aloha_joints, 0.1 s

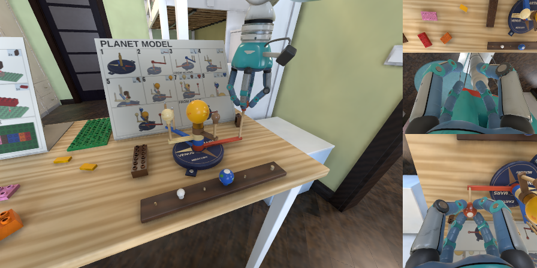R joints 84 35 -71 80 87 -89 -4, 521 -110 126, 0 0 -100, 41 91 0, 18, tips 0 -16 123, 16 0 123, 0 16 124, -16 0 124. L joints 109 72 -70 129 -59 91 57, 311 198 308, 0 0 -100, 90 -43 0, 33, tips 0 23 123, 23 0 123, 0 -24 123, -23 0 123. Torso joints 369. Base. Head 0 31. Camera 167 0 243, 86 0 -51, 0 -100 0
[1.898, 1.250, -1.227, 2.258, -1.021, 1.588, 0.998, 0.26, 0.000, 0.023, 0.123, 0.023, 0.000, 0.123, 0.000, -0.024, 0.123, -0.023, 0.000, 0.123, 1.468, 0.610, -1.241, 1.401, 1.514, -1.553, -0.071, 0.15, 0.000, -0.016, 0.123, 0.016, 0.000, 0.123, 0.000, 0.016, 0.124, -0.016, 0.000, 0.124, 0.369, 0.000, 0.000, 0.000, -0.001, 0.538]

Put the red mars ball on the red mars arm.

[1.857, 1.149, -1.270, 2.274, -1.114, 1.519, 1.079, 0.20, 0.000, 0.020, 0.123, 0.019, 0.000, 0.122, 0.000, -0.019, 0.122, -0.019, 0.000, 0.122, 1.465, 0.609, -1.242, 1.399, 1.512, -1.551, -0.073, 0.17, 0.000, -0.018, 0.123, 0.018, 0.000, 0.123, 0.000, 0.018, 0.124, -0.018, 0.000, 0.124, 0.369, 0.000, 0.000, 0.000, 0.000, 0.538]
